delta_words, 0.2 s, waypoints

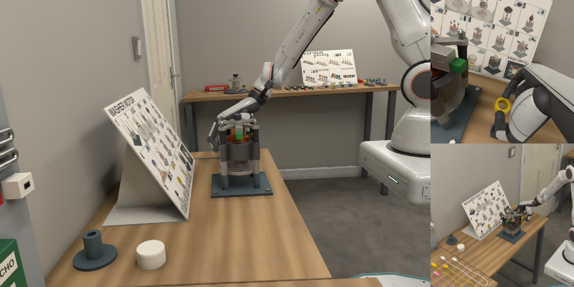R 34 323 1020, -6 94 -33, -99 -1 14, 18, tips 24 39 154, 24 93 157, 9 63 90, -14 58 81, -31 58 73. Base. Camera 1165, -2 27 96, 100 6 0

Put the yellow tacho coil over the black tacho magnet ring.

R right 3 up 48 near 16 tipaway 0 close 14t500505499i500495498m500501500r499501499l500500499 B500500500
